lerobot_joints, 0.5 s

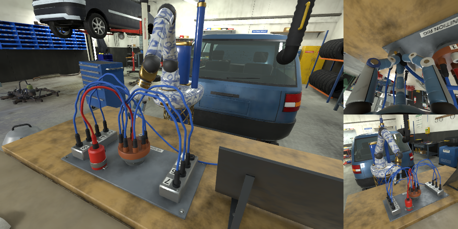R joints -19 33 -6 106 -32 39 10, 550 28 137, 20 -34 -92, 88 48 1, 9, tips 0 -10 144, 13 5 145, -13 5 145. Torso joints 584. Base. Camera 1088 474 432, -84 -37 -39, -41 91 3
{"j1.pos": -19.0, "j2.pos": 33.0, "j3.pos": -5.7, "j4.pos": 105.8, "j5.pos": -31.5, "j6.pos": 39.1, "j7.pos": 10.4, "grip.pos": 6, "thumb_x.pos": 0.0, "thumb_y.pos": -10.1, "thumb_z.pos": 143.7, "index_x.pos": 12.9, "index_y.pos": 4.5, "index_z.pos": 144.8, "middle_x.pos": -12.8, "middle_y.pos": 5.4, "middle_z.pos": 145.1, "t1.pos": 584.0, "forward.pos": 0.0, "left.pos": 0.0, "turn_left.pos": 0.0}

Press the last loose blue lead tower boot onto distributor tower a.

{"j1.pos": -29.4, "j2.pos": 26.2, "j3.pos": -13.5, "j4.pos": 111.6, "j5.pos": -30.3, "j6.pos": 18.2, "j7.pos": 38.6, "grip.pos": 0, "thumb_x.pos": 0.0, "thumb_y.pos": -7.4, "thumb_z.pos": 142.6, "index_x.pos": -7.1, "index_y.pos": 1.6, "index_z.pos": 133.9, "middle_x.pos": 6.2, "middle_y.pos": 0.4, "middle_z.pos": 134.1, "t1.pos": 584.0, "forward.pos": 0.0, "left.pos": 0.1, "turn_left.pos": 0.0}
